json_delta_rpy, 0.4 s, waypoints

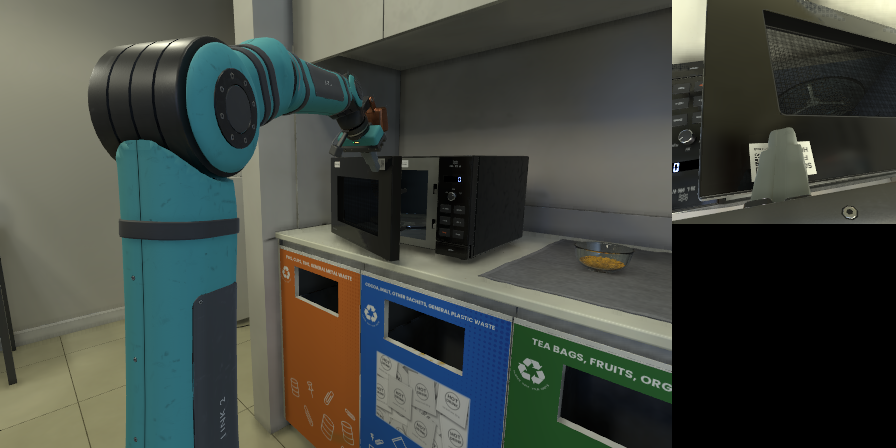R 792 -25 1170, 66 -21 -72, 31 95 0, 0. Base. Camera -183 -248 1187, 93 32 -17, 32 -95 -1

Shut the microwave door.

{"arm": {"position": {"x": 60.9, "y": -84.8, "z": -10.0}, "rotation": {"roll": -0.7, "pitch": -1.0, "yaw": -1.1}}}
